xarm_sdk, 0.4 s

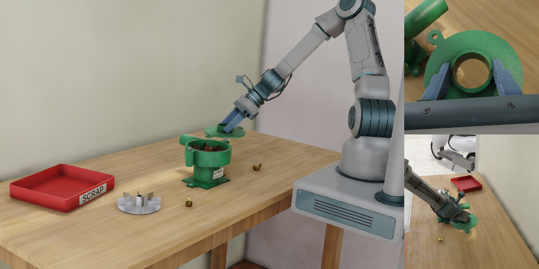R 565 -2 129, 44 53 -72, 76 -65 -1, 56. Base. Camera -473 1437 574, 60 -76 -26, -77 -63 6
arm.set_servo_cartesian([564.8, -1.9, 128.8, -179.3, -43.6, 49.1])
arm.set_gripper_position(429)
base.move(0.0, 0.0, 0.0)

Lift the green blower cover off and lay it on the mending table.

arm.set_servo_cartesian([575.2, -26.1, 40.6, -179.4, -43.6, 49.0])
arm.set_gripper_position(350)
